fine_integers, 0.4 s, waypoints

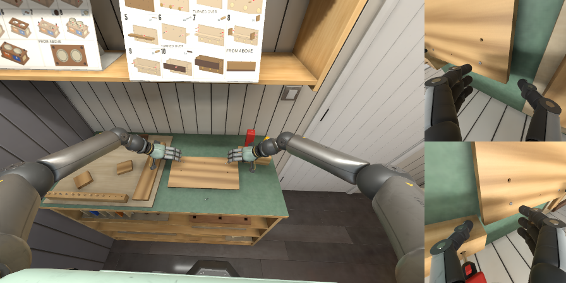R 654 -115 942, 29 50 -81, -17 86 47, 83, tips 0 -51 146, 23 50 147, 0 50 147, -23 50 147. L 651 250 944, 29 -51 -81, 18 86 -48, 84, tips 0 51 145, 23 -50 147, 0 -50 147, -23 -50 147. Base. Head 2 47. Camera 137 4 1641, 68 3 -73, 4 -100 0
65425,-11518,94250,-1288,27059,7324,8338,0,-5089,14557,2303,5007,14682,0,5019,14702,-2303,4993,14696,65095,25018,94393,1367,27032,-7396,8369,0,5135,14515,2303,-4965,14678,0,-5004,14714,-2303,-5019,14663,0,0,0,403,8200

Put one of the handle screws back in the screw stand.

62468,-12440,97101,-1290,27327,7007,8286,0,-5079,14547,2303,5038,14681,0,4984,14703,-2303,5025,14695,62770,23893,97245,2777,27240,-6737,8440,0,5176,14511,2303,-5043,14672,0,-5035,14713,-2303,-5033,14660,14,4,0,378,8202
